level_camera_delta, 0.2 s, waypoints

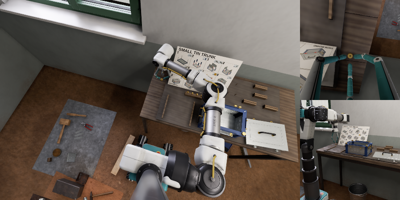R 92 1007 581, 0 100 0, -79 0 61, 29, tips 0 -21 200, 18 10 200, -18 11 199. Base. Camera 1055, 0 93 36, 100 0 0

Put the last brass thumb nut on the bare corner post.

R498535497499500500501t500500500i500500500m500500500 B500500500
